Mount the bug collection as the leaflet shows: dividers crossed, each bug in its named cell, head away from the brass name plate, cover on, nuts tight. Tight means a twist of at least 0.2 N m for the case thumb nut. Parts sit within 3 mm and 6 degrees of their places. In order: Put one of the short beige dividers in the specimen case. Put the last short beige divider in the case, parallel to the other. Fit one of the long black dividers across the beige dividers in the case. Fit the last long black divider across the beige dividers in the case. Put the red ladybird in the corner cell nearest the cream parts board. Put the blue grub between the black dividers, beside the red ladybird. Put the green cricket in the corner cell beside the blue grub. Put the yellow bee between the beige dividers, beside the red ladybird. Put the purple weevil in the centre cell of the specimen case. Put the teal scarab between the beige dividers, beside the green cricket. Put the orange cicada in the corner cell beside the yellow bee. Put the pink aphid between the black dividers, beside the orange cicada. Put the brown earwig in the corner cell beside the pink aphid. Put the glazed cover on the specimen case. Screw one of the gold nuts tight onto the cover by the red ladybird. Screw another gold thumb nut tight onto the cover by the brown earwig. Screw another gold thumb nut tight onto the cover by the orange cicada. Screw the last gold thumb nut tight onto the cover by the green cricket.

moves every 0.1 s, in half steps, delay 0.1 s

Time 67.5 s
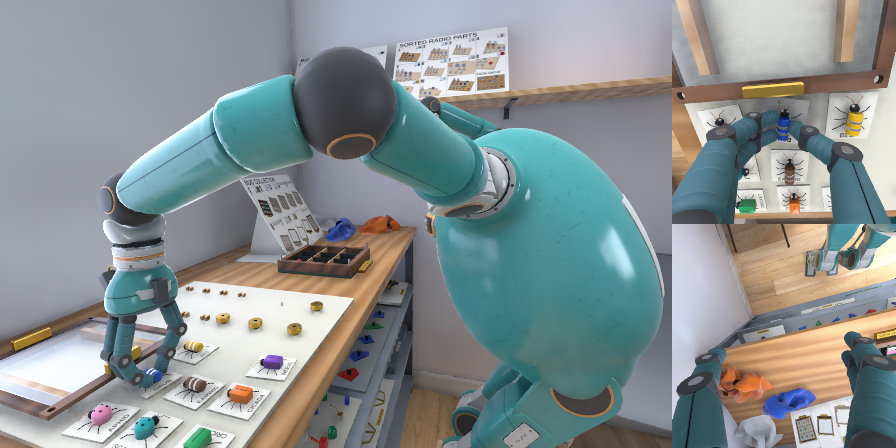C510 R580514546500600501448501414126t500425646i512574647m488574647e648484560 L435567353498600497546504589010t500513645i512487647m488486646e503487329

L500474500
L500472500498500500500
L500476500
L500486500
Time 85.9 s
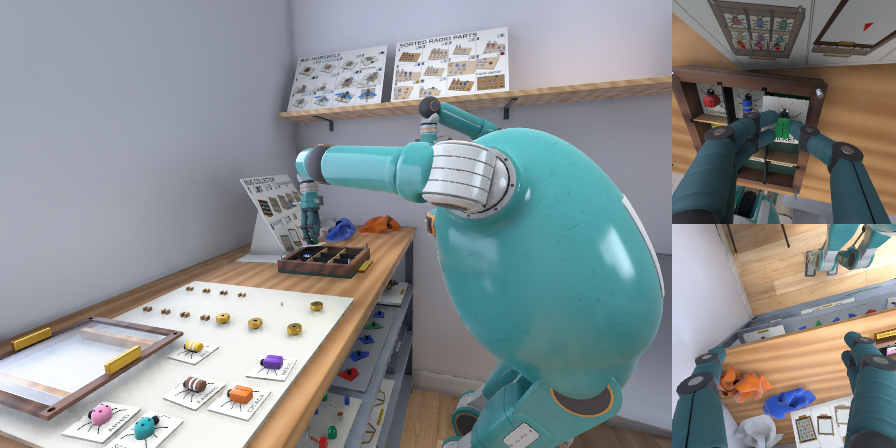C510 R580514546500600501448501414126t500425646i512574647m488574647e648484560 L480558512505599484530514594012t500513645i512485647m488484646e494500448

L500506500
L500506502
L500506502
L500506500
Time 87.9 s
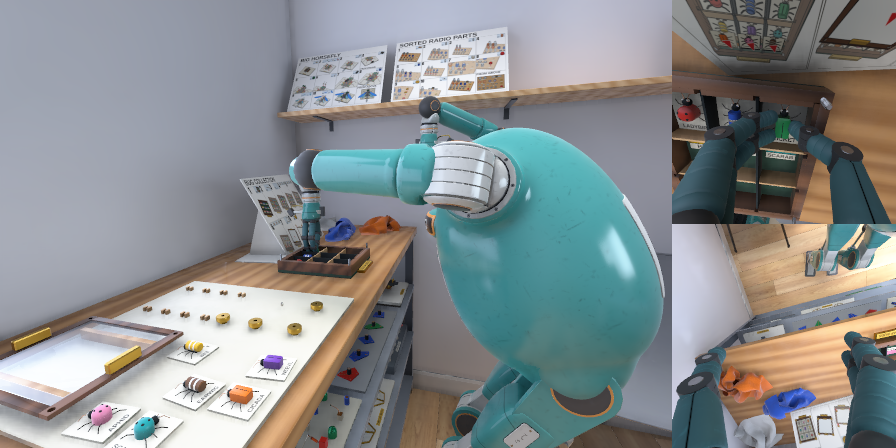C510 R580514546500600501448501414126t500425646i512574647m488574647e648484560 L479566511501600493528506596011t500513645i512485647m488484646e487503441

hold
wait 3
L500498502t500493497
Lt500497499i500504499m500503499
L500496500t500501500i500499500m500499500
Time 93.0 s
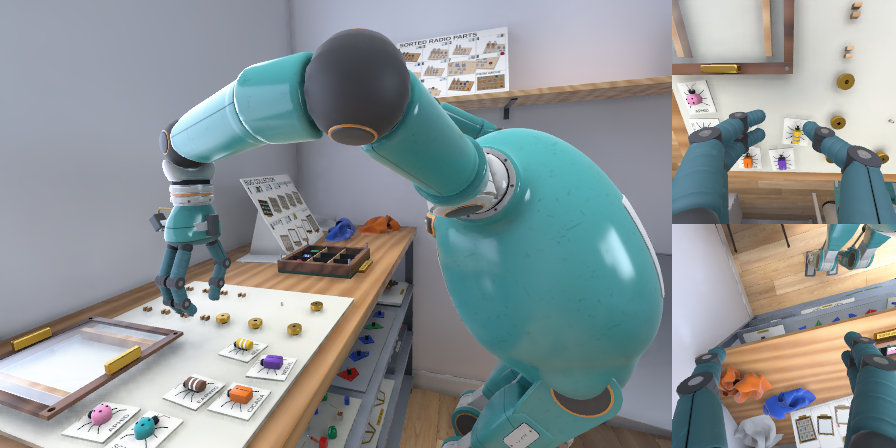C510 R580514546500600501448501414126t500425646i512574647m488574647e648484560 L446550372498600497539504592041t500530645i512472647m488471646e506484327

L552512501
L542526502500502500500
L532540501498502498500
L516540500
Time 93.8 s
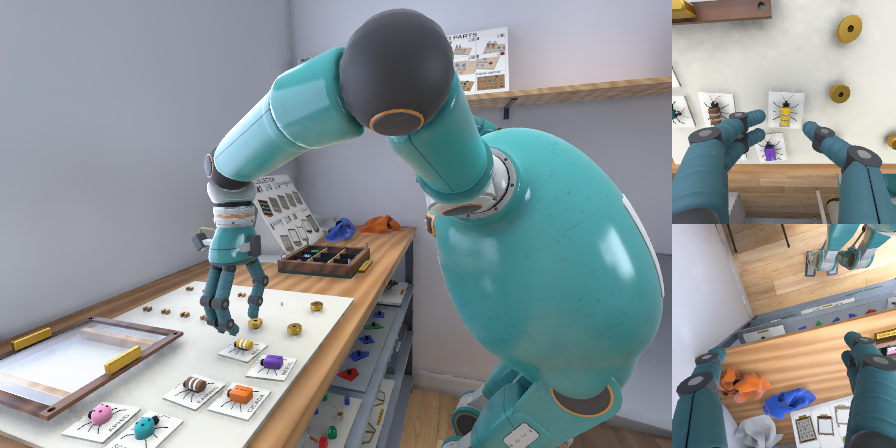C510 R580514546500600501448501414126t500425646i512574647m488574647e648484560 L461559372499600496542504591041t500530645i512472647m488471646e513482323

hold
L500518500t500496500i500505499m500504500
L502538500500500502500t500495500i500506499m500505500
L502542500t500495500
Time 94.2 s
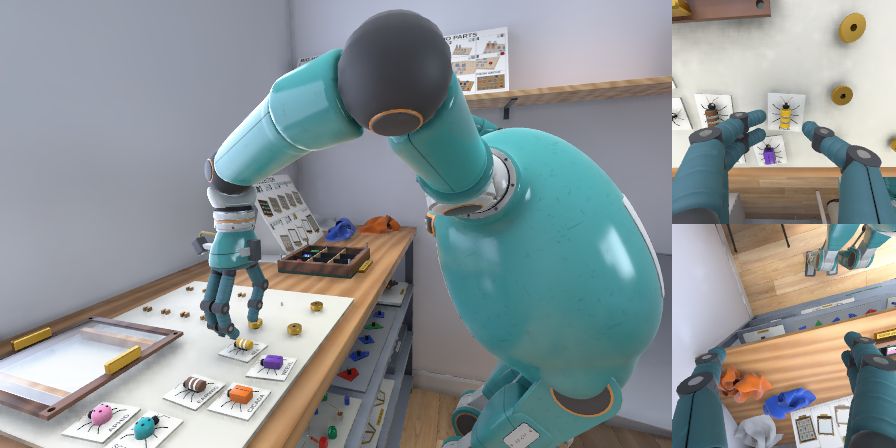C510 R580514546500600501448501414126t500425646i512574647m488574647e648484560 L461560372499600496542504591040t500529645i512473647m488472646e513483324

L502536500t500495500i500504500m500505500
L500522500t500495500i500504500m500504500
Lt500495500i500504500m500504500
Lt500495500i500504500m500504500
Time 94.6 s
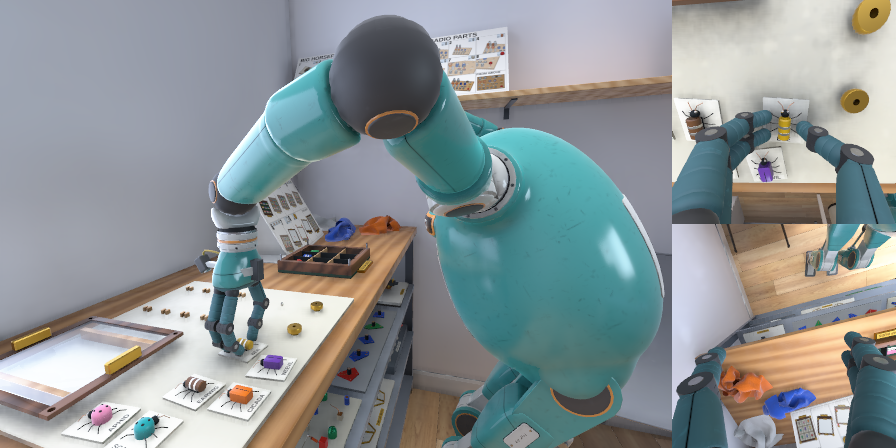C510 R580514546500600501448501414126t500425646i512574647m488574647e648484560 L461568372498600496542505591027t500522645i512479646m488478646e511483324

Lt500495500i500504500m500504500
Lt500495500i500504500m500504500
Lt500495500i500504500m500504500
Lt500495500i500504500m500504500
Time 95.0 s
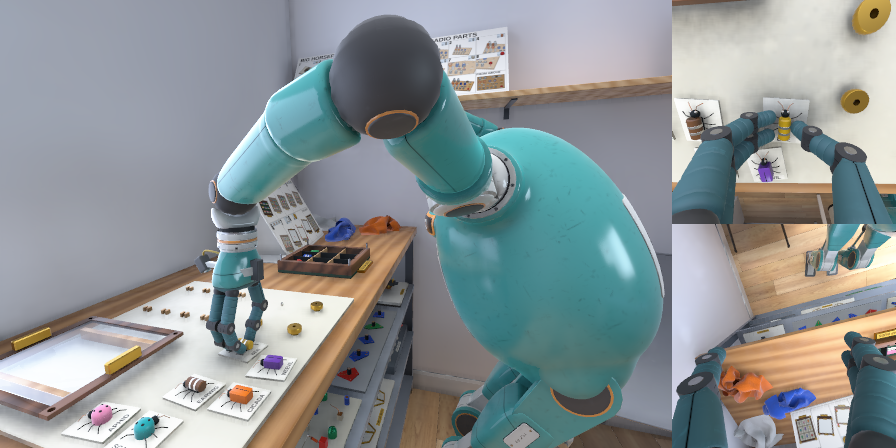C510 R580514546500600501448501414126t500425646i512574647m488574647e648484560 L461568372498600496542505591015t500515645i512484646m488483646e511483324

Lt500495500i500504500m500504500
Lt500500499i500499500m500505500
Lt500498499i500501500m500501500
L500496500t500494497i500504498m500503498
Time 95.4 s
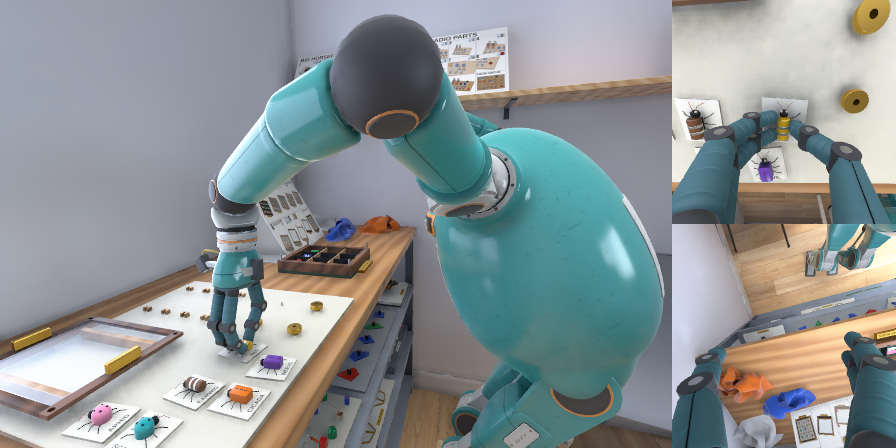C510 R580514546500600501448501414126t500425646i512574647m488574647e648484560 L461568372498600496542505591011t500514646i512485647m488486647e511483324

L500490500t500490496i500507497m500505497
L500482500i500506498
L502474500
L500472500t500492497
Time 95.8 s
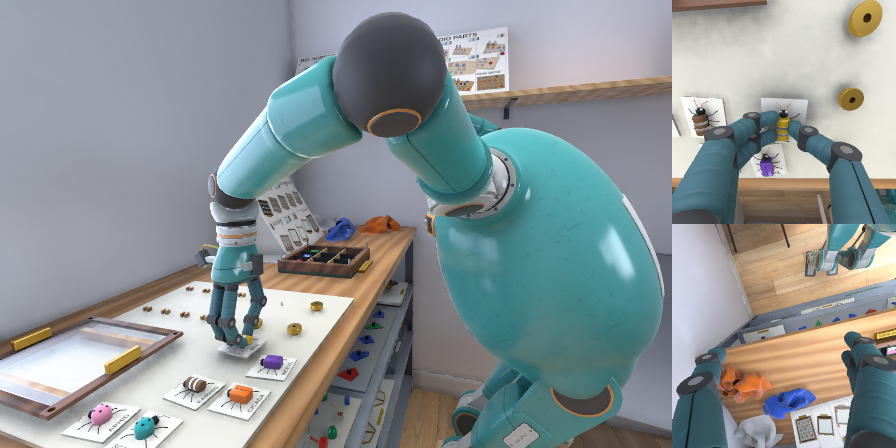C510 R580514546500600501448501414126t500425646i512574647m488574647e648484560 L461565372498600496542505591009t500512645i512486646m488486646e512483324

L500476500i500506498
L500486500
hold
hold
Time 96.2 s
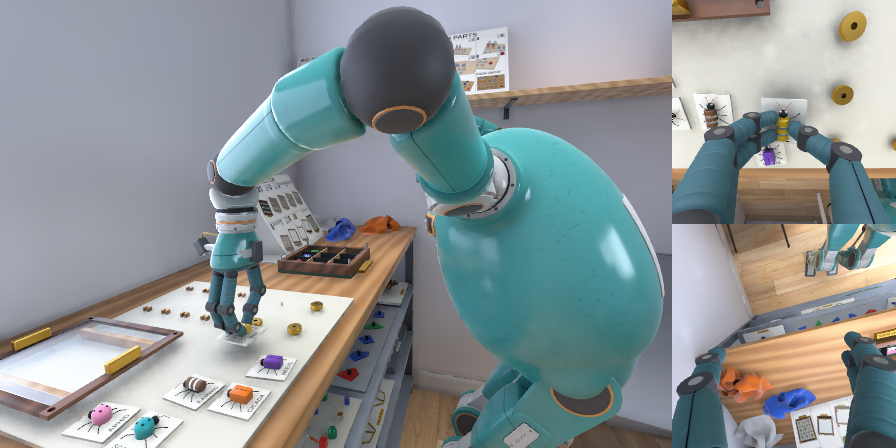C510 R580514546500600501448501414126t500425646i512574647m488574647e648484560 L461561372498600496542505591009t500512645i512486646m488486646e513482323

L500482504
L503464510
L507452527502500502500
L513452549502498502500
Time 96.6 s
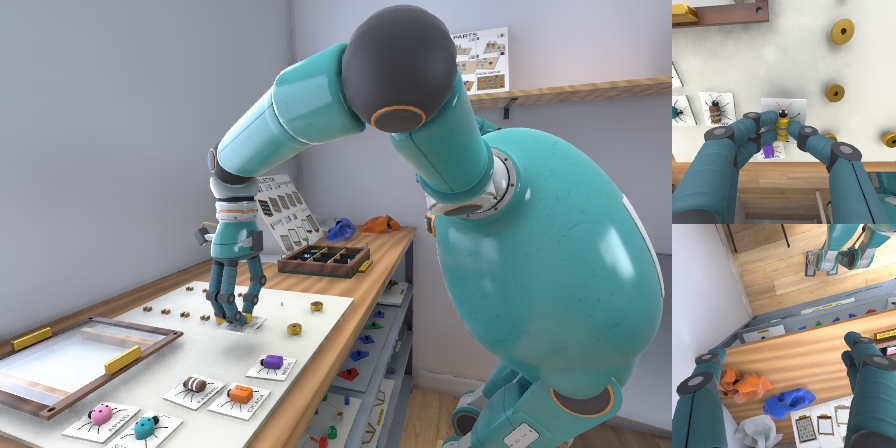C510 R580514546500600501448501414126t500425646i512574647m488574647e648484560 L462555374497600496542505591009t500512645i512486646m488486646e514482323

L517464573502498500500
L519480593502498500500
L522492604502498500500
L525498606502498502500
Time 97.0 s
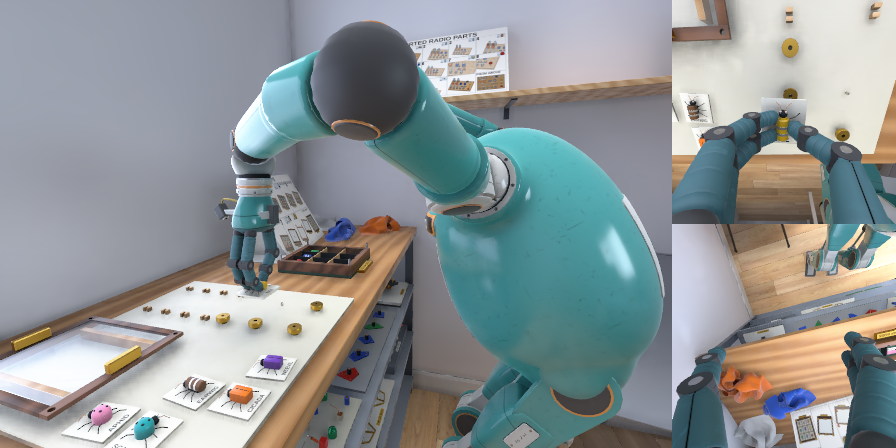C510 R580514546500600501448501414126t500425646i512574647m488574647e648484560 L465549391496600498540504591009t500512645i512486646m488486646e507483327

L527500606502498502500
L525500606502498500500e428512567
L525500606504498500500
L525498606504498502500
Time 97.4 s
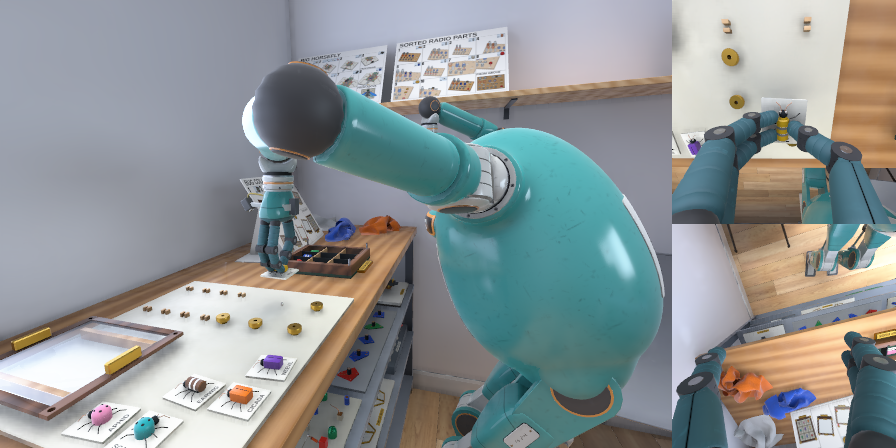C510 R580514546500600501448501414126t500425646i512574647m488574647e648484560 L471549414496600499539503592009t500512645i512486646m488486646e491487340

L525500606
L525500606502498502500
L525500606504498502500
L525500606504498502500e464506606
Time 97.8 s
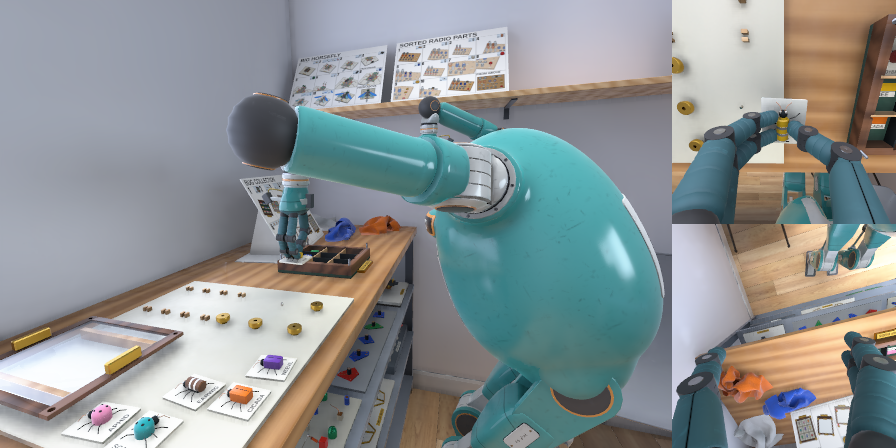C510 R580514546500600501448501414126t500425646i512574647m488574647e648484560 L476549438494600501537501593009t500512645i512486646m488486646e478489360

L525500606e475498607
L525500606502498502500
L524504604504498502500
L524516600504498502500
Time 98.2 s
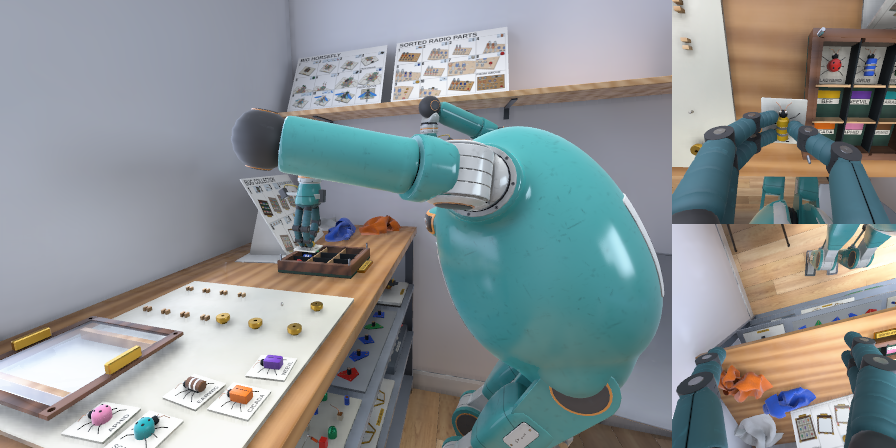C510 R580514546500600501448501415126t500425646i512574647m488574647e648483560 L481549461493600502536500593009t500512645i512486646m488486646e472490383

L519522585504498502500
L515534565
L510538537
L504532516502500502500
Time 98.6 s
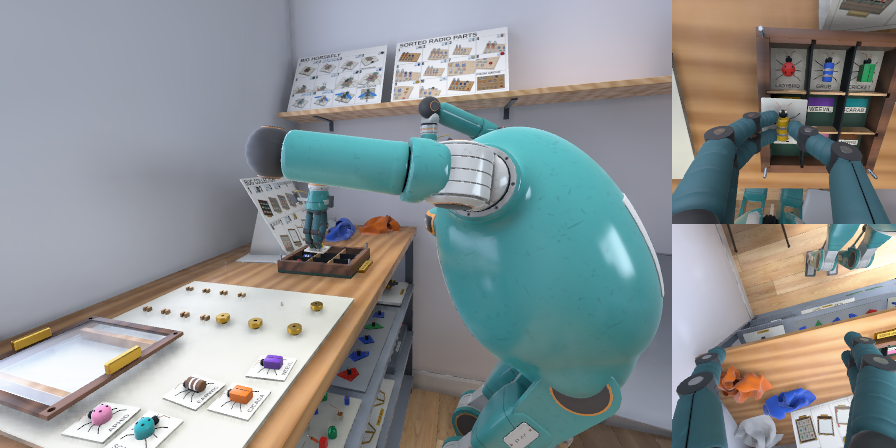C510 R580514546500600501448501414126t500425646i512574647m488574647e648484560 L485555478493600504535499594009t500512645i512486646m488486646e471494402

L500520504
hold
hold
hold
hold
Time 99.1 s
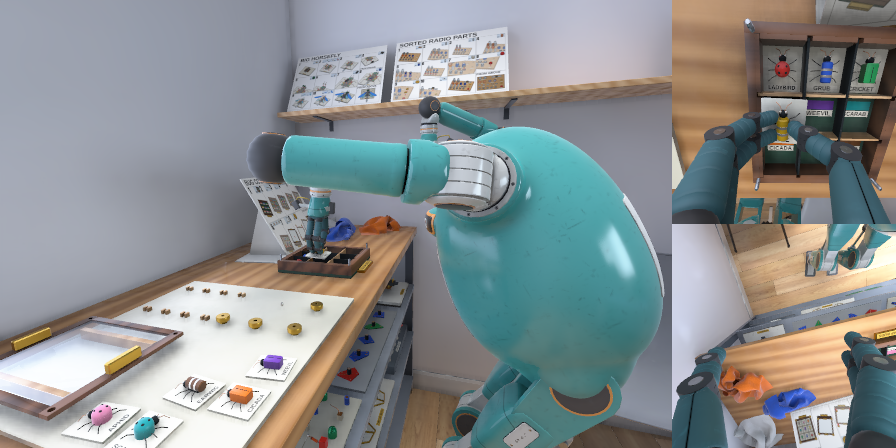C510 R580514546500600501448501414126t500425646i512574647m488574647e648484560 L485558479492600505535499594009t500512645i512486646m488486646e471497404

L500504498
L500506498
L500506500
L500506500500498500500
L500506500
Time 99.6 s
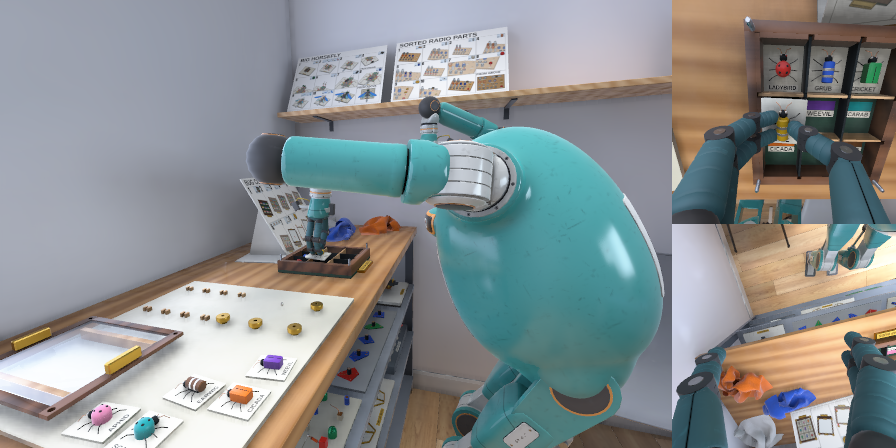C510 R580514546500600501448501414126t500425646i512574647m488574647e648484560 L485559479492600505535499594009t500512645i512486646m488486646e471497404

L500506500
L500506498
L500506498
L500506498
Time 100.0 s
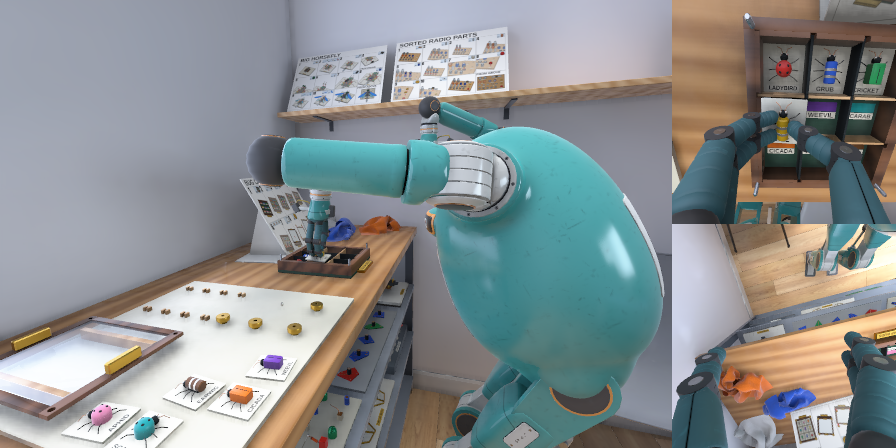C510 R580514546500600501448501414126t500425646i512574647m488574647e648484560 L485560479492600504534499594009t500512645i512486646m488486646e471498404

L502506498
L502506500
L500508502494500497500
L498508504485500493500
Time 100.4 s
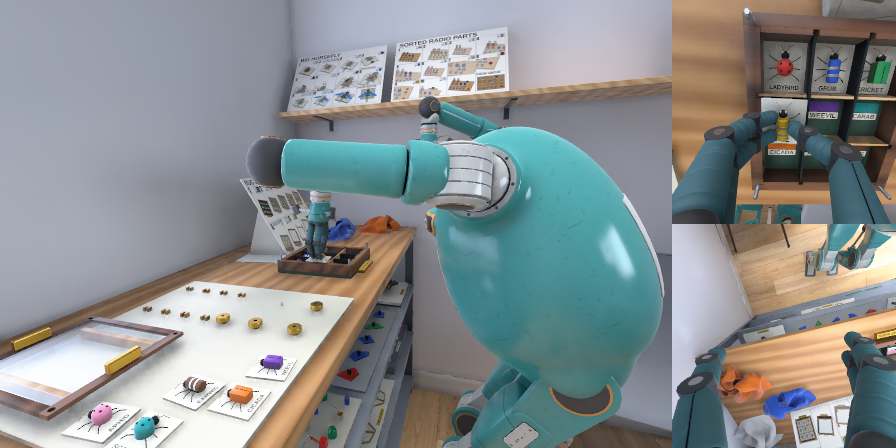C510 R580514546500600501448501414126t500425646i512574647m488574647e648484560 L486562478492600505534498594009t500512645i512486646m488486646e471498404

L499508506481500492500
L499510506479500492500
L498510504481500494500
L498510504
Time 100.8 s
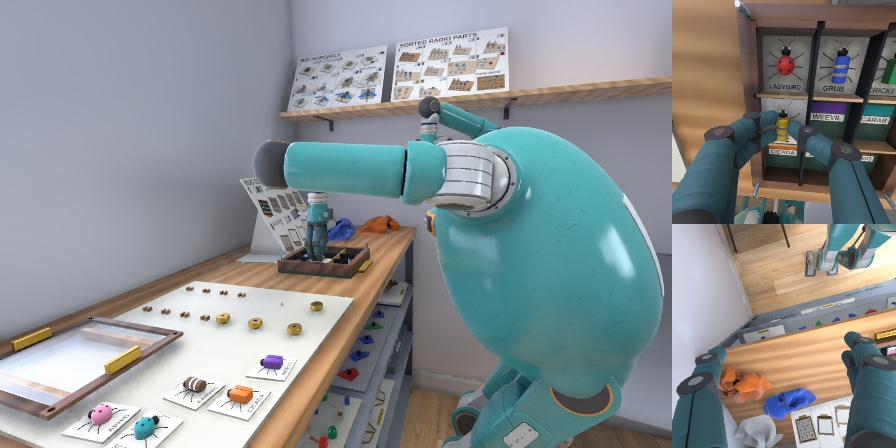C510 R580514546500600501448501414126t500425646i512574647m488574647e648484560 L485564479498600491534509594009t500512645i512486646m488486646e472500411

L498510502
L498510500
L500510498
L500512500
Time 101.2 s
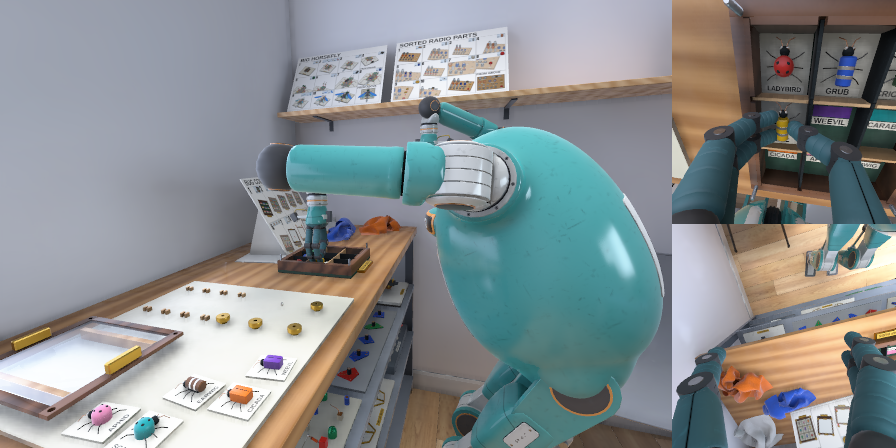C510 R580514546500600501448501414126t500425646i512574647m488574647e648484560 L485566479499599487534512593009t500512645i512486646m488486646e473501414

L500508500t500494497i500507497m500506498
L500500500
hold
hold
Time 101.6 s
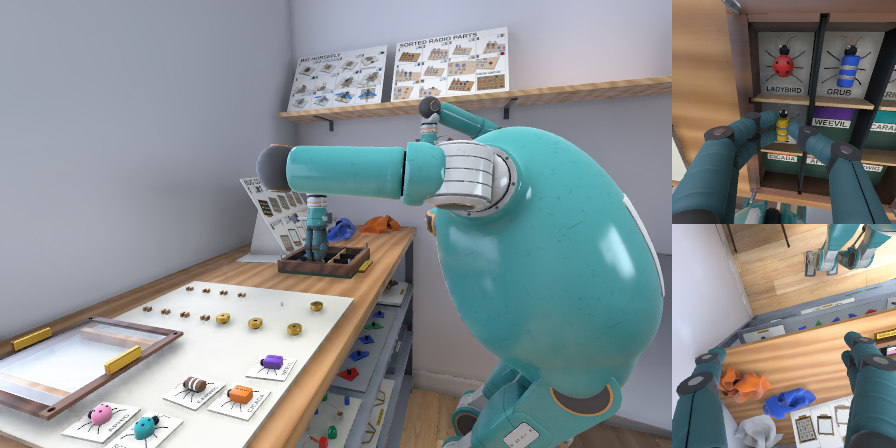C510 R580514546500600501448501414126t500425646i512574647m488574647e648484560 L485567479499599487534512593009t500512645i512486646m488486646e473501414

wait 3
L500498500t500495498i500505498m500505498
Lt500498499i500502499m500502499
L500496500t500501500i500499500m500499500
L500490500t500502500i500498500m500498500
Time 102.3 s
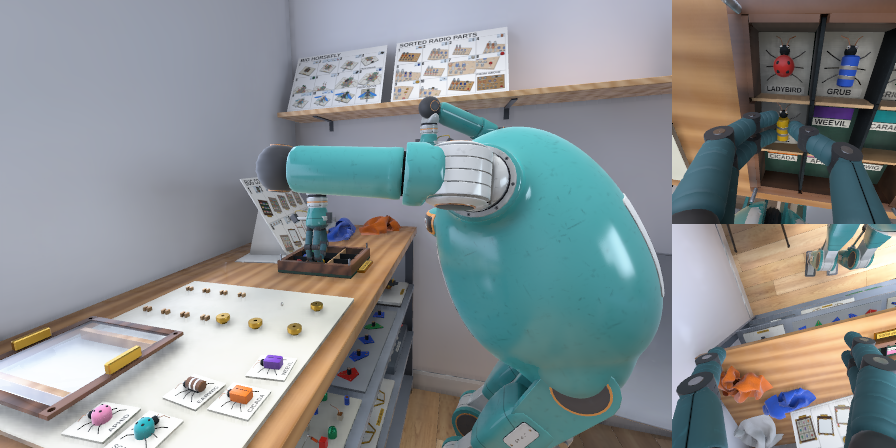C510 R580514546500600501448501414126t500425646i512574647m488574647e648484560 L485567479499599487534512593009t500512645i512486646m488486646e473501413

L500476498t500503500i500497500m500497500
L499460494t500504500i500496500m500496500
L498442482t500512500i500489500m500489500
L498434464502498500500t500514500i500489500m500489500
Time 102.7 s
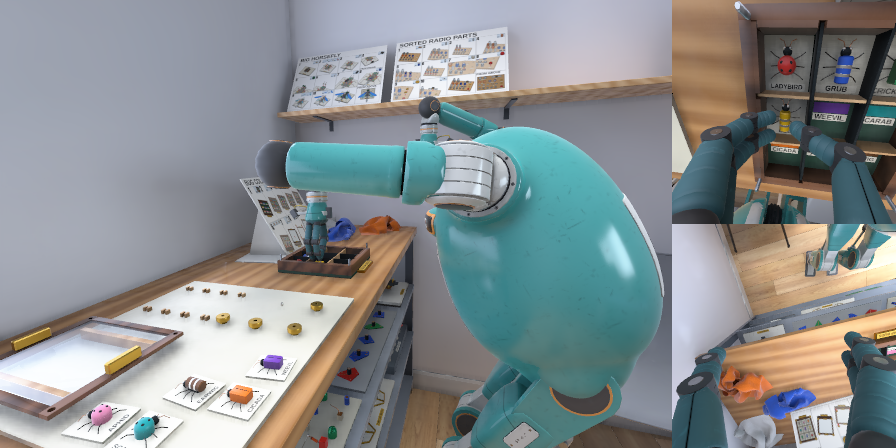C510 R580514546500600501448501414126t500425646i512574647m488574647e648484560 L485562479499599487534512593016t500516645i512483646m488483646e473499413

L496444440
L494460418502496500500t500506500m500495500
L490480400
L491492392500496498500i500499501
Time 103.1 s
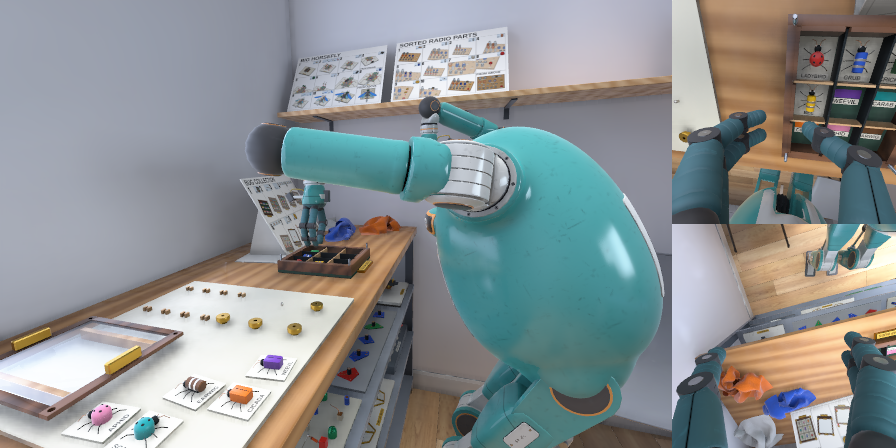C510 R580514546500600501448500414126t500425646i512574647m488574647e648484560 L484550467499599489533511594040t500529645i512472646m488472646e471492399

L491498390500496498500
L491500388502496500500e520486381
L491502388
L491500388500498500500
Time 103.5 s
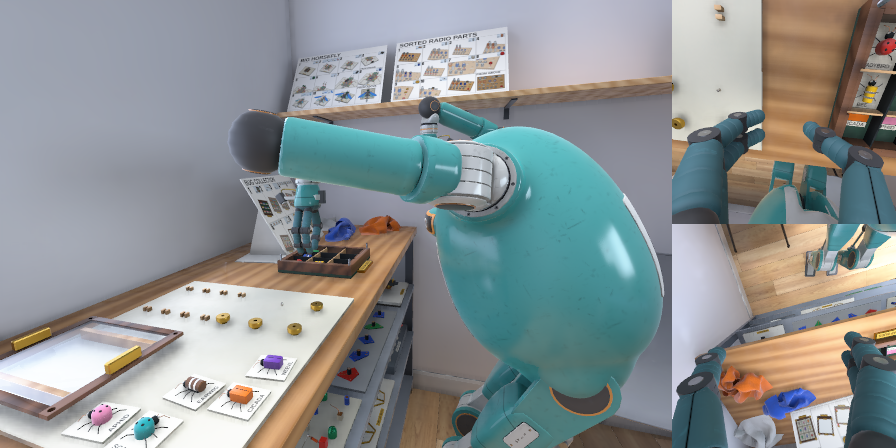C510 R580514546500600501448500415126t500425646i512574647m488574647e648483559 L482549443499600491530509595042t500530645i512471647m488471646e473490374

L491502388500496498500
L491500390502496500500
L491500388502496500500
L491500388502496500500
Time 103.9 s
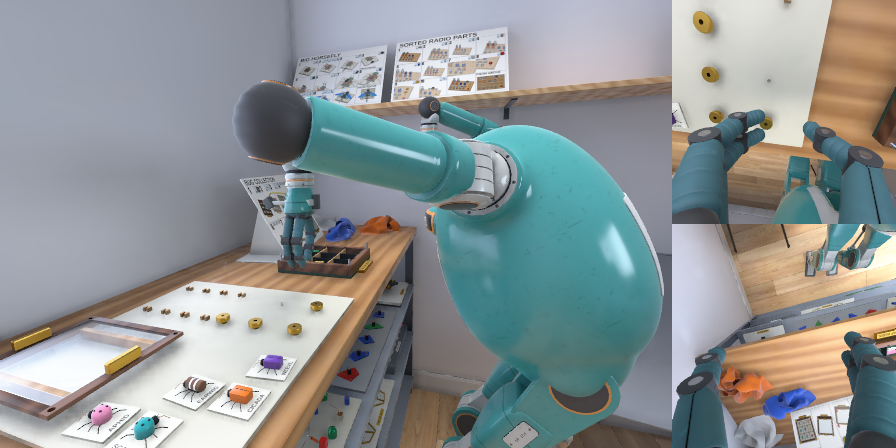C510 R580514546500600501448501414126t500425646i512574647m488574647e648483559 L480549418499600492528508596042t500530645i512471647m488471646e484488348

L491500388
L491500388500496500500e603480421
L489500391502496502500e606484433
L491500390502496502500
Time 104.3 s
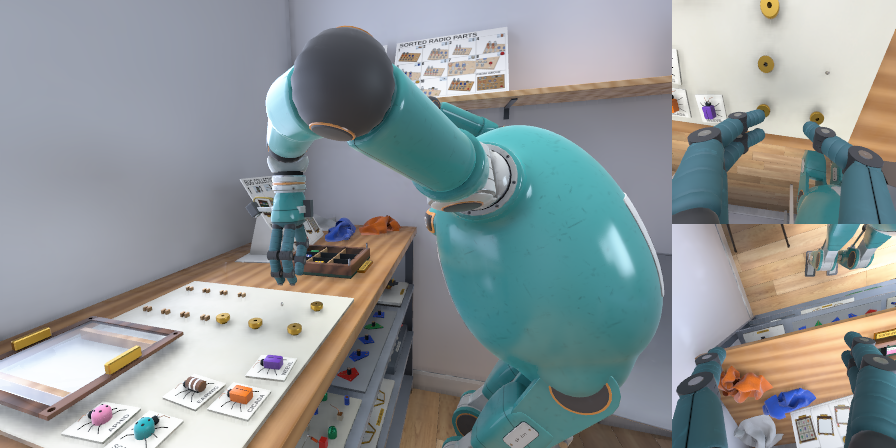C510 R580514546500600501448500414126t500425646i512574647m488574647e648483559 L479549393500600493525507597042t500530645i512471647m488471646e505482328

L491502388
L491512392500498500500
L491526410502496500500
L493538434e539498490
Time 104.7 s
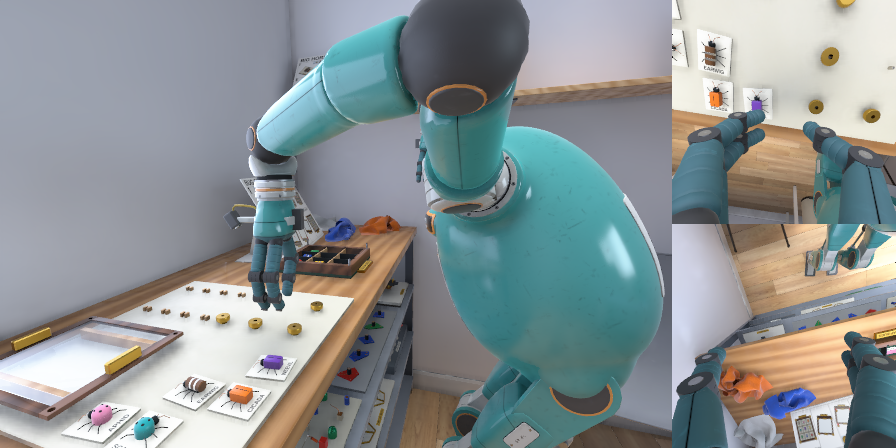C510 R580514546500600501448500414126t500425646i512574647m488574647e648483560 L477550370499600495523505597042t500530645i512471647m488471646e527479318

L496540460e516504494
L496534484
L500520496
L500508500
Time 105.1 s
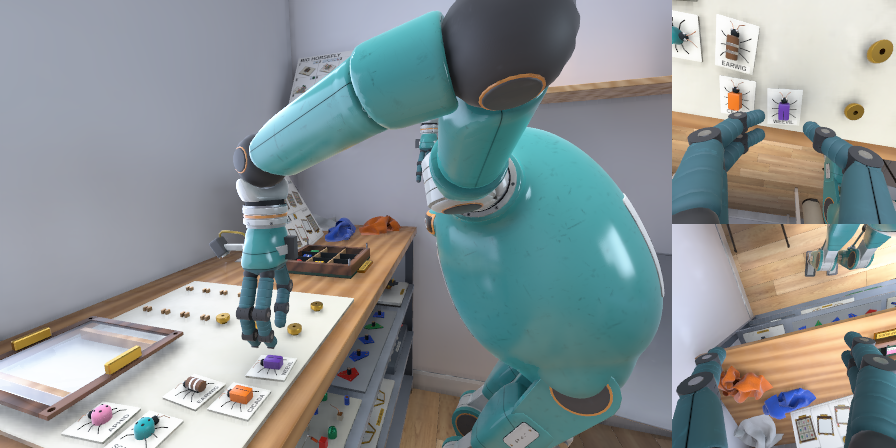C510 R580514546500600501448501414126t500425646i512574647m488574647e648484560 L476558360500600496522504598042t500530645i512471647m488471646e532479317

hold
L500500500500498500500
hold
hold
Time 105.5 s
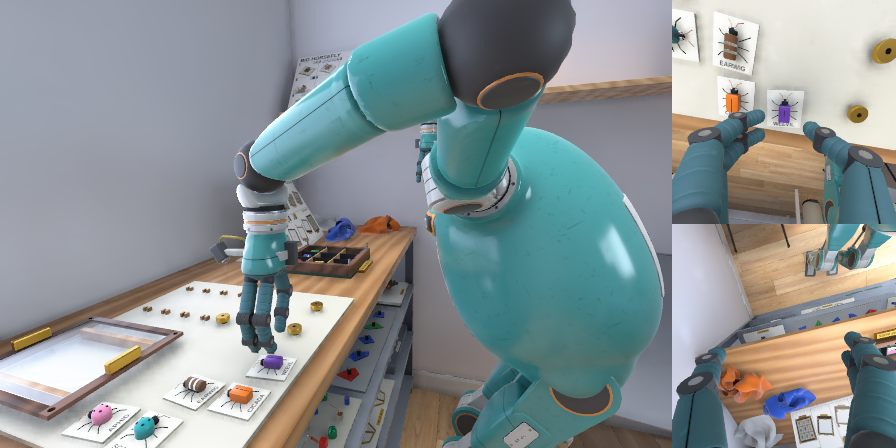C510 R580514546500600501448501414126t500425646i512574647m488574647e648484560 L476559360500600496521504598042t500530645i512471647m488471646e532479317

L498518500500500502500t500497501i500505500m500503501
L498536498t500496501i500506500m500504501
L498540498498500502500t500496500i500506499m500504500
L498534500t500495500i500506500m500506500
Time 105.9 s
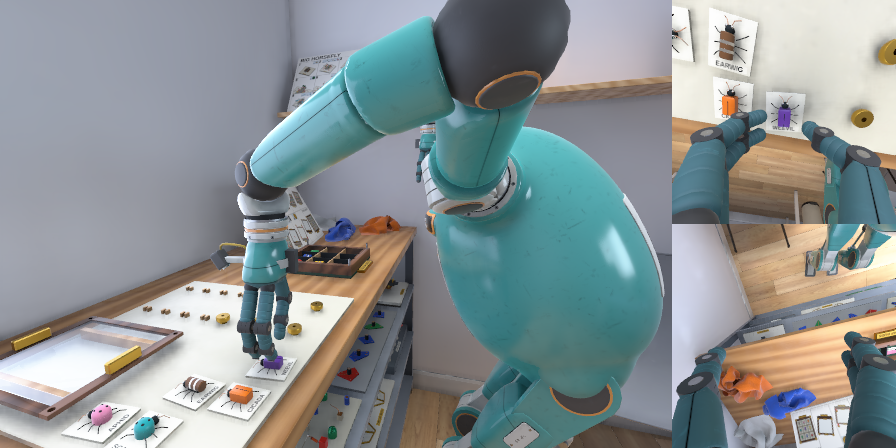C510 R580514546500600501448501414126t500425646i512574647m488574647e648484560 L476563360499600496521504598037t500528646i512475647m488473647e531478318

L500520500t500494500i500506500m500506500
Li500505500m500505500
L500500500t500495500i500506500m500506500
Lt500494500i500505500m500506500
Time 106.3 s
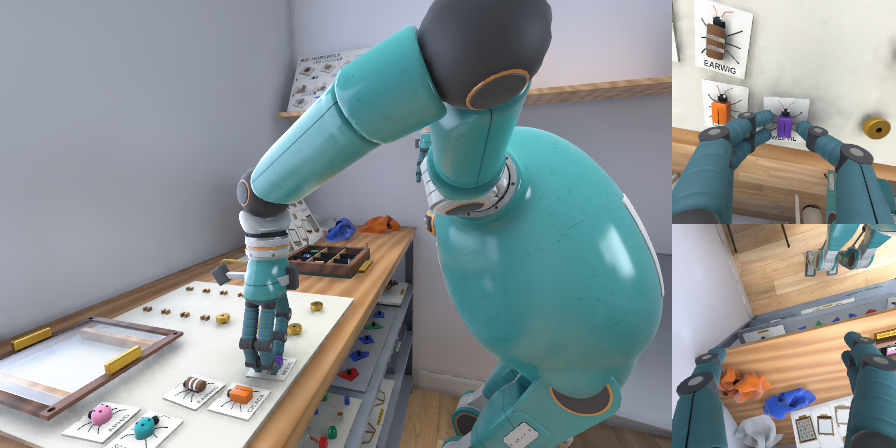C510 R580514546500600501448501414126t500425646i512574647m488574647e648484560 L475567359498600495521505598026t500522646i512480647m488478647e529478318

Li500505500m500505500
Lt500495500i500506500m500506500
Lt500494500i500506500m500506500
Lt500498499i500502499m500501499
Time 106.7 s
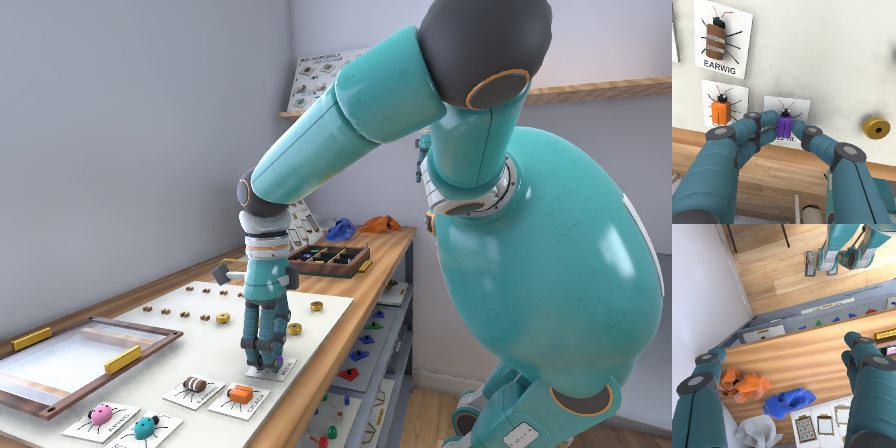C510 R580514546500600501448501414126t500425646i512574647m488574647e648484560 L475567360498600495521505598014t500516646i512486647m488485647e528478318

Lt500495498i500504498m500503498
Lt500492496i500506497m500505497
L500496500t500490496i500508497m500507498
L500492500
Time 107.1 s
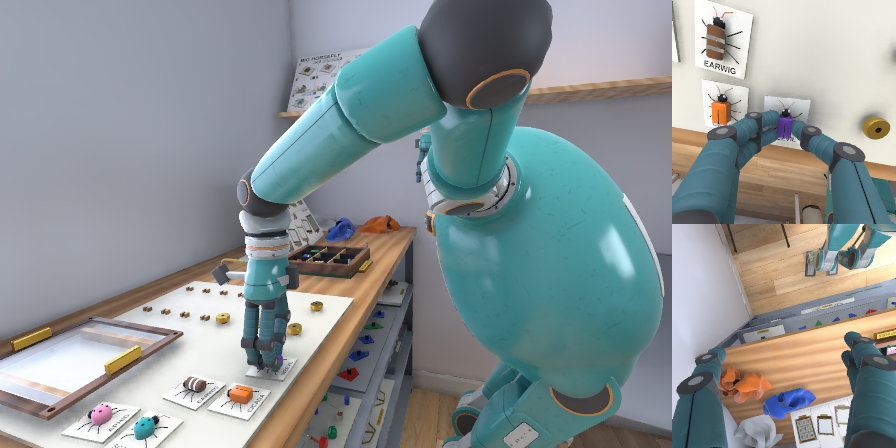C510 R580514546500600501448501414126t500425646i512574647m488574647e648484560 L475567360498600495521505598012t500515646i512487647m488486646e529478318

L500482500m500507498
L500474500
L500472500
L502476500
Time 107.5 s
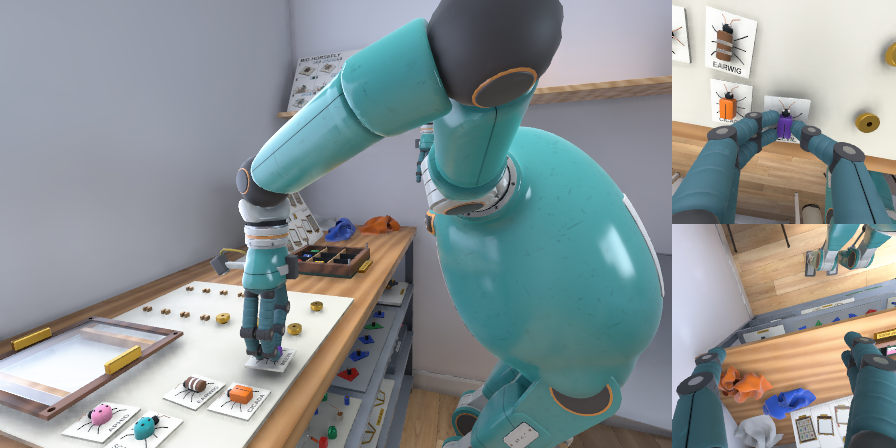C510 R580514546500600501448501414126t500425646i512574647m488574647e648484560 L475563360498600495521505598012t500515646i512487647m488486647e530478318

L500486500
hold
L500500500
hold
L500496500
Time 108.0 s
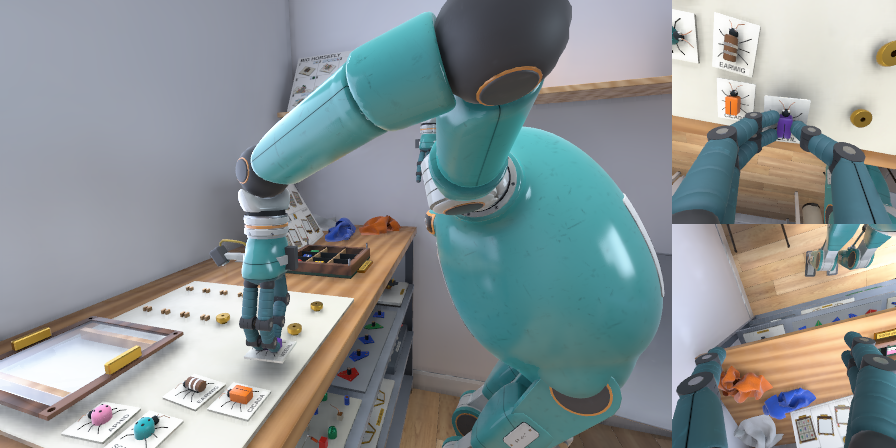C510 R580514546500600501448501414126t500425646i512574647m488574647e648484560 L475560360498600495521505598012t500515646i512487647m488486647e531478318

L500482504e506506495
L501466510
L503454528500502502500
L507452552
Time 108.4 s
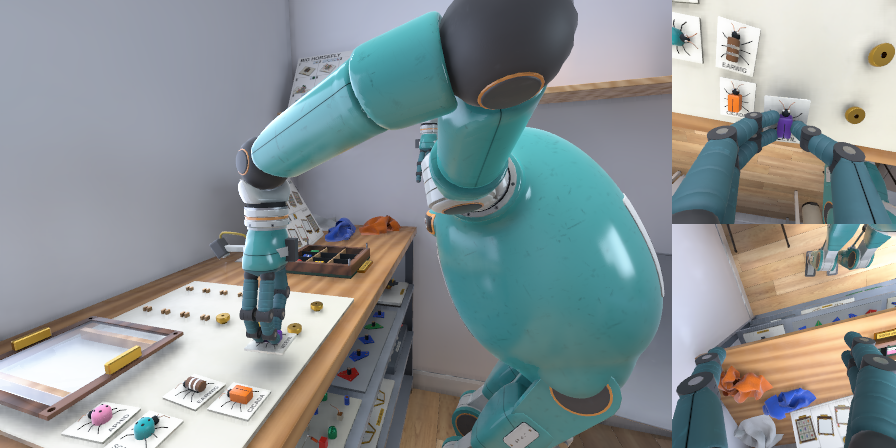C510 R580514546500600501448501414126t500425646i512574647m488574647e648484560 L475556361498600495521505598012t500515646i512487647m488486647e532479317

L510466577498502502500
L512482595
L513492605498502502500
L513498609498502502500
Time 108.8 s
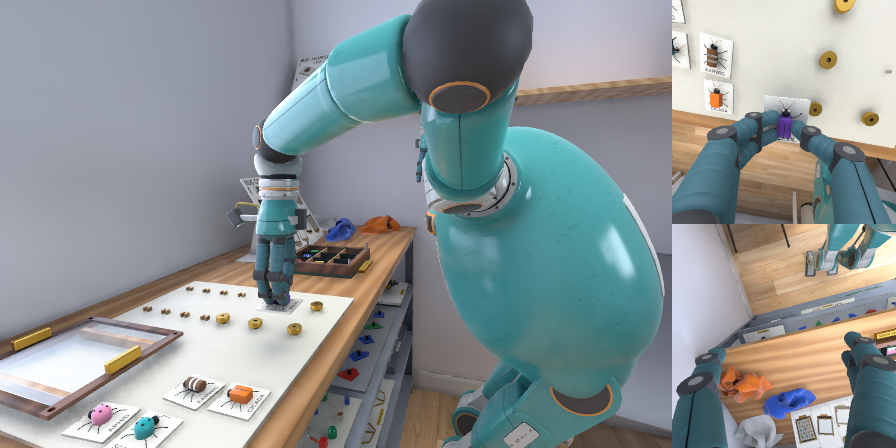C510 R580514546500600501448501414126t500425646i512574647m488574647e648484560 L477549376496600494522507597012t500515646i512487647m488486647e523479320

L513500609498502502500
L513500609498502504500
L513500607498502504500
L515500607498502504500e401524598
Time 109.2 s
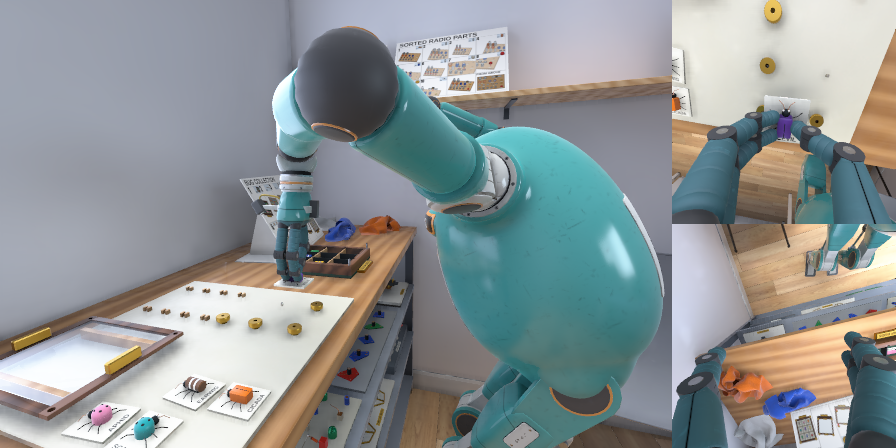C510 R580514546500600501448501414126t500425646i512574647m488574647e648484560 L480548400493599492523509597012t500515646i512487647m488486647e500484332

L513500609e412516609
L513500609498502504500
L515500607
L513500607498502504500
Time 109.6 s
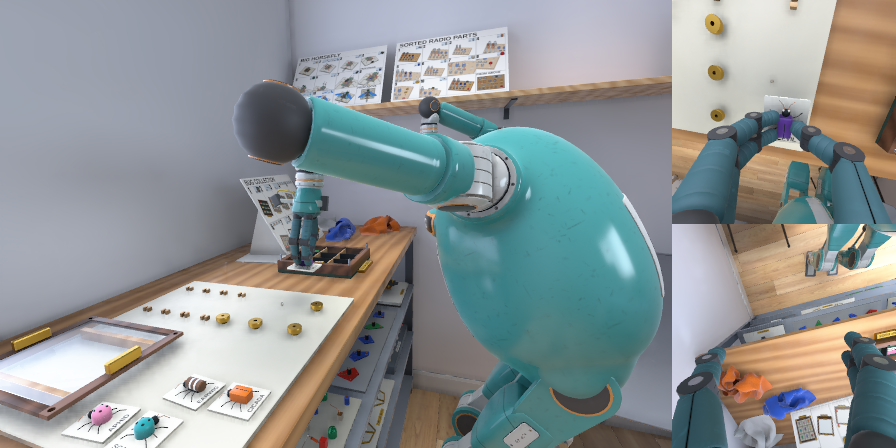C510 R580514546500600501448501414126t500425646i512574647m488574647e648484560 L483549424490599491524511596012t500515646i512487647m488486647e480488355

L513500609498502504500
L515500609498502504500e476502625
L513500607498502504500
L513500607
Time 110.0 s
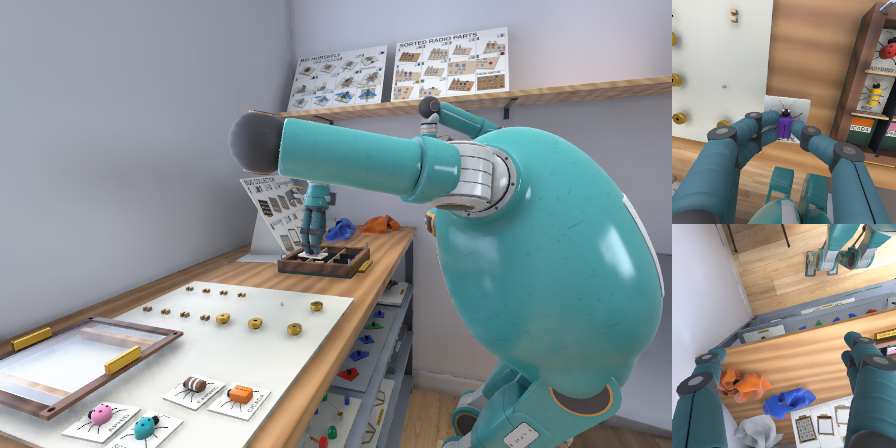C510 R580514546500600501448501414126t500425646i512574647m488574647e648483560 L485549447487599489525514596012t500515646i512487647m488486647e472491382

L515502607500502502500
L513500607500502504500
L513504607499502506500
L512510603
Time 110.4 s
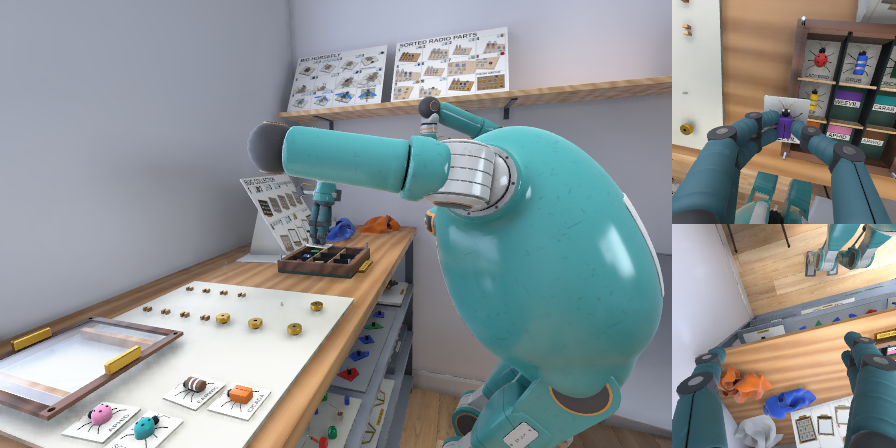C510 R580514546500600501448501414126t500425646i512574647m488574647e648483560 L488549471485598488526515595012t500515646i512487647m488486647e473492407

L511524587500504504500
L509536565
L504538538500502502500
L500534516
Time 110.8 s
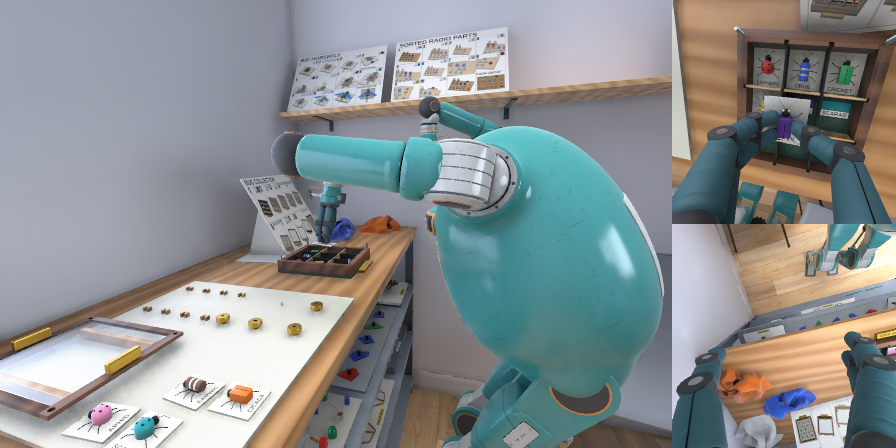C510 R580514546500600501448501414126t500425646i512574647m488574647e648483560 L490552489482598487527518595012t500515646i512487647m488486647e479495426

L500520504
hold
L500500500502500502500
hold
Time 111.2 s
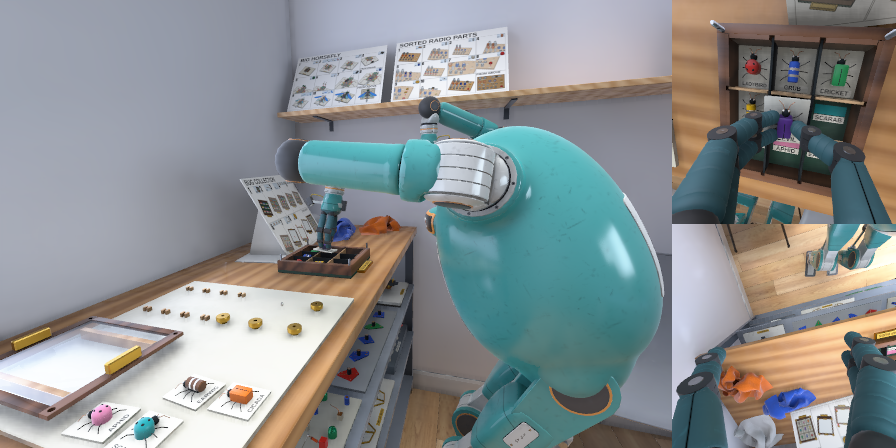C510 R580514546500600501448501414126t500425646i512574647m488574647e648483560 L491558492481597487528518594012t500515646i512487647m488486647e480498429

L500500500500500500500
hold
L500502500
L500504500498500500500
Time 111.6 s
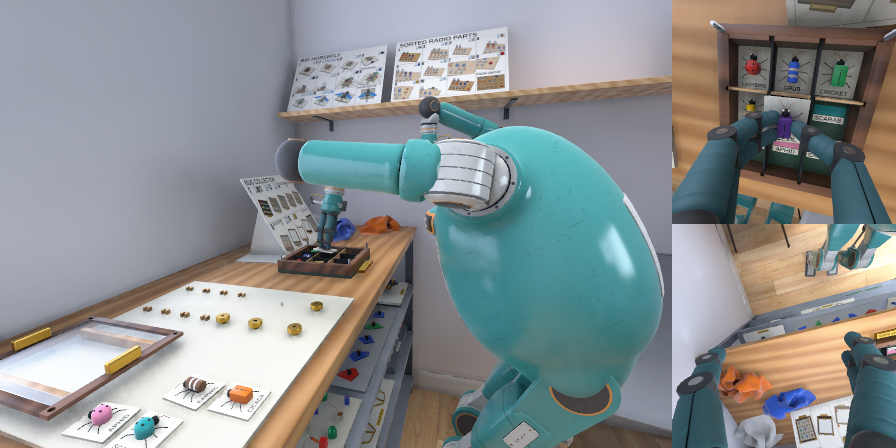C510 R580514546500600501448501414126t500425646i512574647m488574647e648483560 L491558492481597488527518595012t500515646i512487647m488486647e480498428

L500506500
L500504500
L500506500
L500506500
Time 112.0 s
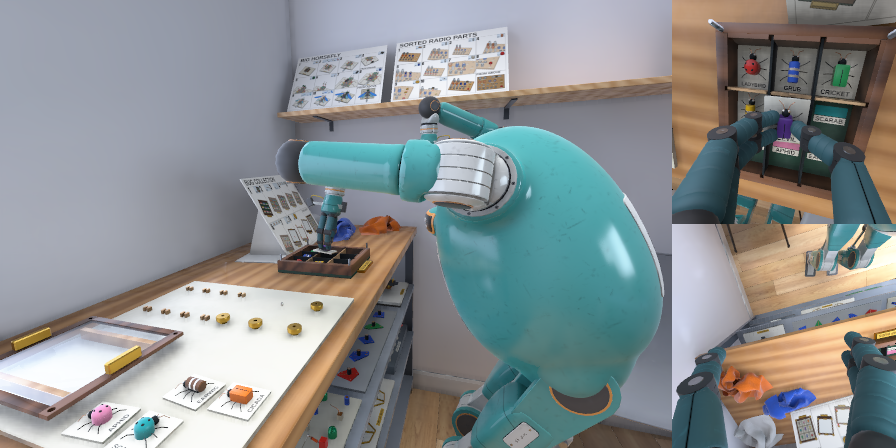C510 R580514546500600501448501414126t500425646i512574647m488574647e648483560 L490559492481597487527518594012t500515646i512487647m488486647e480498429

L502508500
L502508500
L502508502
L502506502
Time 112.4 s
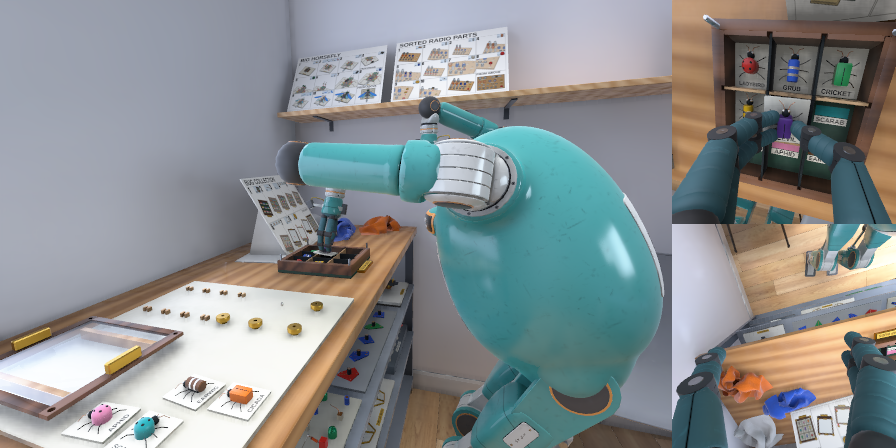C510 R580514546500600501448501414126t500425646i512574647m488574647e648483560 L491561492481597487527518594012t500515646i512487647m488486647e480499429

L502506500
L500506500500500498500
L498508498505500491500
L496508496510500483500
